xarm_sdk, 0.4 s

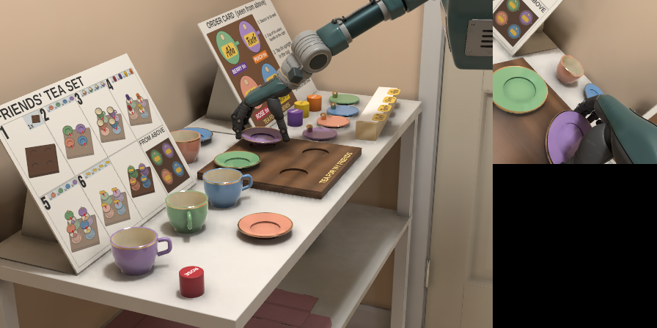R 460 -426 826, 3 -1 -100, 100 -4 3, 92, tips 16 -11 123, 21 95 125, 4 96 125, -13 94 121, -28 92 108. Base. Camera 207 1291 1433, 15 -92 -36, -99 -16 -2
arm.set_servo_cartesian([460.1, -425.7, 825.9, 178.1, 0.7, 87.7])
arm.set_gripper_position(817)
arm.move_thumb(15.8, -11.3, 123.3)
arm.move_index(20.7, 95.4, 125.3)
arm.move_middle(4.3, 96.4, 125.4)
arm.move_ring(-12.6, 93.8, 121.4)
arm.move_little(-27.9, 92.2, 108.2)
base.move(0.0, 0.0, 0.0)

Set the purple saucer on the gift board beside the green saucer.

arm.set_servo_cartesian([460.3, -425.6, 816.3, 178.1, 0.7, 87.8])
arm.set_gripper_position(685)
arm.move_thumb(14.8, -6.3, 125.3)
arm.move_index(20.7, 90.4, 126.3)
arm.move_middle(4.4, 95.9, 125.5)
arm.move_ring(-12.5, 92.6, 121.5)
arm.move_little(-27.9, 92.7, 108.1)
base.move(-0.1, -0.1, 0.0)
